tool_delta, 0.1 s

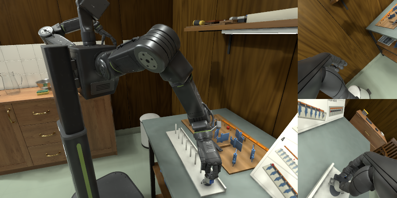R 195 454 446, -1 100 0, 18 0 -98, 7, tips 12 28 104, 21 45 106, 5 50 104, -8 34 50, -18 33 45. L -297 79 1291, 0 100 0, -99 0 -17, 81, tips 13 10 103, 18 -89 104, 3 -90 105, -11 -90 102, -24 -88 86. Camera 1310, -1 36 93, 100 4 0

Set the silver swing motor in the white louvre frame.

R500494501500500497493t501507498i498495498m500499500r500501499l500501499 L500500500500500500500t500500500
